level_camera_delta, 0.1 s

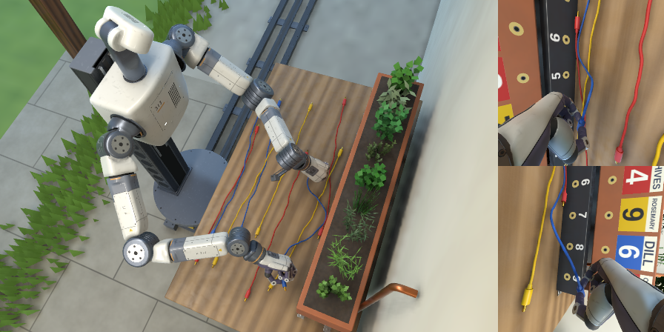R -22 1328 197, 17 67 -73, 97 0 23, 3, tips 17 33 107, 18 58 108, 6 45 62, -10 43 56, -22 42 51. L 114 1365 626, 22 75 62, -66 -35 66, 3, tips 17 -33 107, 18 -58 108, 7 -45 63, -10 -42 56, -22 -42 51. Base. Camera 1422, -9 90 42, 99 10 0

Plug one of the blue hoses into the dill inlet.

R502483505501487500497t501512493i502489494m500500500r500500500l500500501 L494499477502518505497t500493496i501508497m500500500r500500500l500500500 B500500500
